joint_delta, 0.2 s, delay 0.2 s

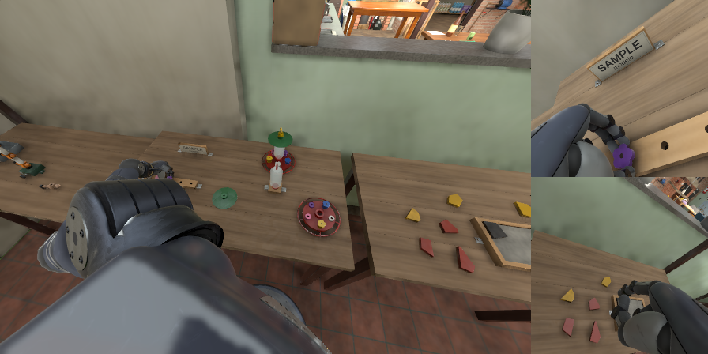R joints 76 55 -46 110 65 -97 43, 543 -278 1241, 0 0 -100, 100 0 0, 0, tips 33 78 94, 29 110 122, 5 40 64, -10 38 58, -22 37 54. L joints -41 39 49 75 61 -41 -8, 191 739 833, 1 0 -100, -73 -69 0, 22, tips 15 -29 124, 24 -66 126, 6 -66 125, -10 -40 64, -21 -39 57. Torso joints 801. Base. Head 41 52. Camera 107 50 1505, 46 41 -79, 66 -75 0

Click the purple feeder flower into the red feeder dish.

Rt500500500i500500500m500500500r500500500l501500501 L487502514520498486513485t502480494i499512496m500510497r500500495l500500498 B500500500 E499500
